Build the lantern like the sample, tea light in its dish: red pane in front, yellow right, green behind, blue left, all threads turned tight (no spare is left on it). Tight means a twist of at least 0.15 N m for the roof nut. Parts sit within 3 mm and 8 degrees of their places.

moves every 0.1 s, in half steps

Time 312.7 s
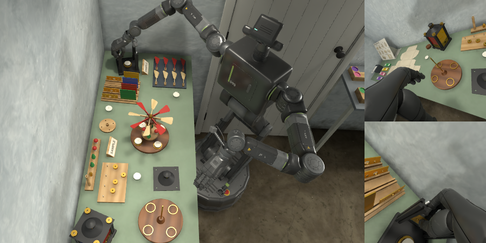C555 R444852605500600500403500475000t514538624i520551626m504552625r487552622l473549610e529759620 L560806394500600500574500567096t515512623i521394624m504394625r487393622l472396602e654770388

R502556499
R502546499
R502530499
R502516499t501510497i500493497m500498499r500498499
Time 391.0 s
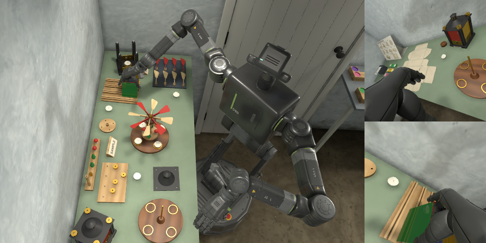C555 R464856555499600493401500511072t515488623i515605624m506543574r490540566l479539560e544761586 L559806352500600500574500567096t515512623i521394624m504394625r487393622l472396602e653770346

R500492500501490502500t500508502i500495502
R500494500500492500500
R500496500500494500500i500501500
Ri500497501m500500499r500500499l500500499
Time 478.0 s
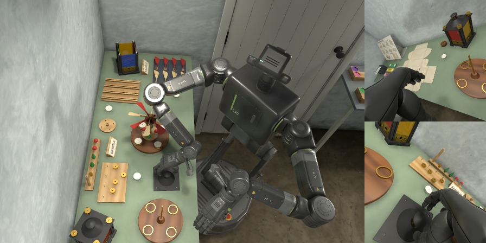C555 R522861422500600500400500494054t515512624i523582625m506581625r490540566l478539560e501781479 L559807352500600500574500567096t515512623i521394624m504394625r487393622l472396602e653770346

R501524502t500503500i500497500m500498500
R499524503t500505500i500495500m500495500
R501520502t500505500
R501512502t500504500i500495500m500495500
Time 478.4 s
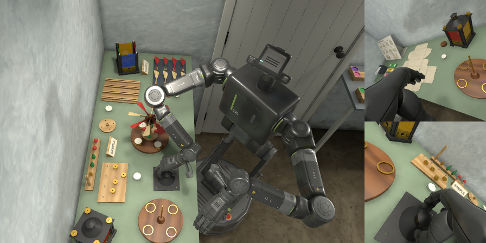C555 R522866422500600500400500494047t515516624i523577625m506578625r490540566l478539560e501784478 L559807352500600500574500567096t515512623i521394624m504394625r487393622l472396602e653770346

Rt500504500i500495500m500496500
Rt500504500i500495500m500496500
Rt500504500i500495500m500496500
Rt500504500i500495500m500496500
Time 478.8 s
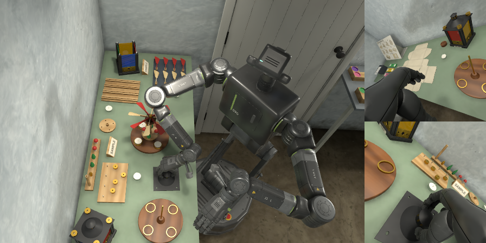C555 R522866422500600500400500494037t515520624i523572625m506573625r490540566l478539560e502785478 L559807352500600500574500567096t515512623i521394624m504394625r487393622l472396602e653770346

Rt500504500i500495500m500496500
Rt500504500i500495500m500496500
Rt500505500i500495500m500496500
Rt500505500i500499500m500496500
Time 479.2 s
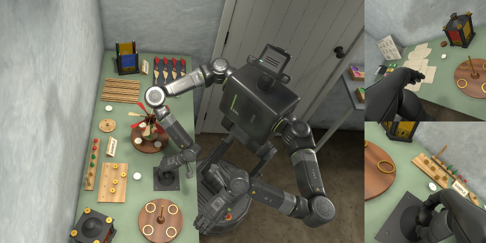C555 R522866422500600500400500494027t515525625i523566626m506568625r490540566l478539560e502785478 L559807352500600500574500567096t515512623i521394624m504394625r487393622l472396602e653770346

Rt500505500m500496500
Rt500502499i500498499m501500500
Rt500510497i500493498m500496498r500500499l501500499
Rt501517495i499489497m500492497r500500497l501500497
R499494503t501520494i498489497m499491496
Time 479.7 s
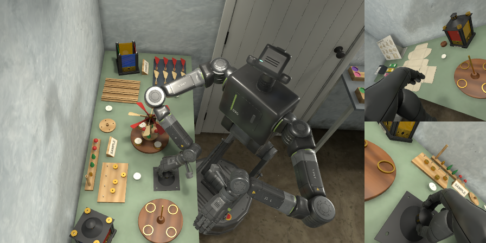C555 R522867422500600500400500494023t515527624i524565625m507566625r490540564l479539558e502785478 L559807352500600500574500567096t515512623i521394624m504394625r487393622l472396602e653770346

R499482503r500500497
R499466503t502520494i498490497m499491497r500500497l501500498
R501450502t503520494i499489497l501501498
R501428502t503522493r500500497l501501498e491456504
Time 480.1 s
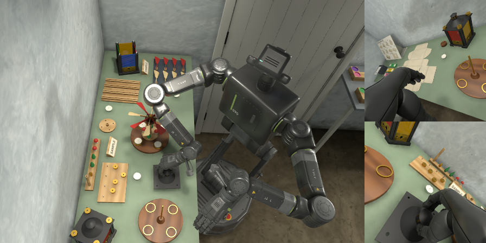C555 R522860422500600500400500494023t515528624i524565625m506566625r490540561l479540555e501782479 L559807352500600500574500567096t515512623i521394624m504394625r487393622l472396602e653770346

R501406502i499488497m500490496r500500497l500500498e491442504
R499390503l500500498e491436509
R501382502r500501497l500500498e491434513
R498380505e493430517
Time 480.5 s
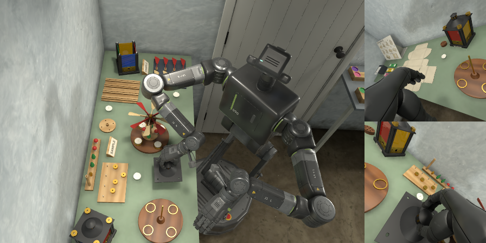C555 R522838422500600499400500494022t515528624i524564626m506566625r491540558l479540553e499770481 L559807352500600500574500567096t515512623i521394624m504394625r487393622l472396602e653770346

R492378511e496416522 Le502500499
R483388524r499501499l500501499e494410541
R469394540e492418564
R453412559e487444591
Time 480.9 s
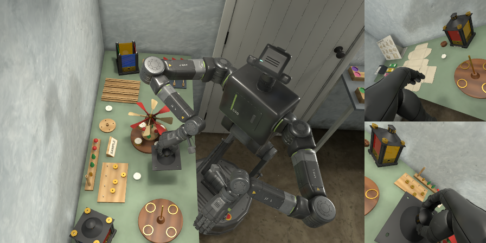C555 R517816428500600499400500494022t515528624i524564626m506566625r490541557l479541552e497753489 L559807352500600500574500567096t515512623i521394624m504394625r487393622l472396602e653769346

R439434575500498500500r500502499l500501499e487468614
R429458587500496500500
R426478593500496500500
R425492596
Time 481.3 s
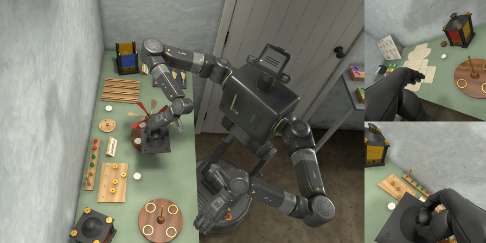C555 R503809445500600499400500492022t515528624i524564626m506566625r490543556l478542551e495750515 L559807352500600500574500567096t515512623i521394624m504394625r487393622l472396602e653770346

R426500593500498500500
R428500592501496502500
R428500592501496502500
R428498592
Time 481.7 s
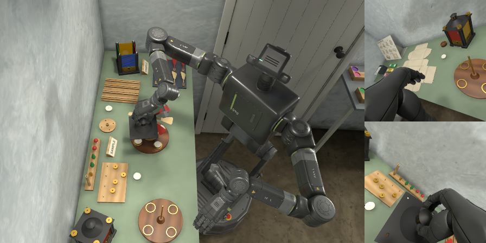C555 R490810461500600499401500490022t515528624i524564626m506566625r490543556l478542551e500757542 L559807352500600500574500567096t515512623i521394624m504394625r487393622l472396602e653770346

R429498596500498500500
R434498596500496500500
R437498598
R441498601501498502500
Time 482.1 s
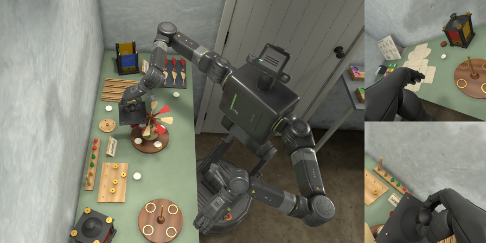C555 R474810483501600499401501488022t515528624i524564626m506566625r490543556l478542551e512765562 L559807352500600500574500567096t515512623i521394624m504394625r487393622l472396602e653770346

R446498603501496502500
R450500606
R453500608500496500500e571536556
R460498607e566538547
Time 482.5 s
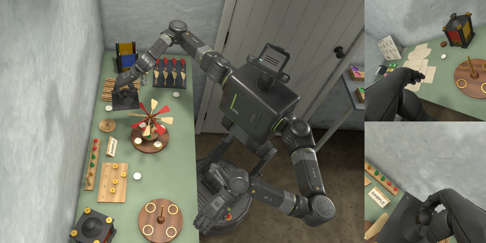C555 R464811505501600499401501485022t515528624i524564626m506566625r490543556l478542551e525771576 L559806352500600500574500567096t515512623i521394624m504394625r487393622l472396602e653770346

R463498610
R470500609501496502500t504522493i497488496
R473500612
R478498614501496502500
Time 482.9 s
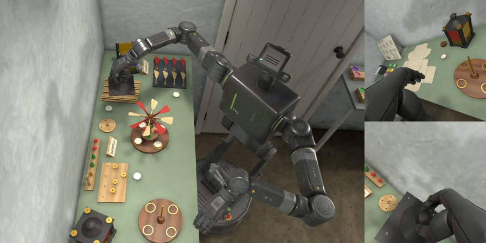C555 R457811528500600499401500483022t516528624i523565626m506565625r490543556l478542551e538777583 L559807352500600500574500567096t515512623i521394624m504394625r487393622l472396602e653769346

R483498614e547524519
R488498615500498500500e547522517
R493498615500496500500e539522512
R496498618e537514511
